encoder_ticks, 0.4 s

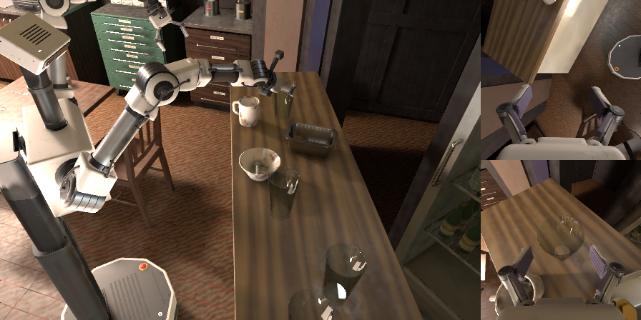R joints 140 -4 64 42 -33 -51, 802 -134 139, 70 36 -61, 46 -89 0, 96. L joints 170 14 88 12 -64 79, 555 265 207, 34 -38 -86, -93 -2 -36, 96. Torso joints 768. Camera 146 -1063 779, 35 67 -66, 88 -47 0
3641,2007,2778,2531,1675,1462,96,3984,2204,3046,2185,1325,2943,96,768

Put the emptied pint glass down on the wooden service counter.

3747,2045,2853,2483,1637,1477,96,3981,2203,3043,2185,1325,2943,96,768
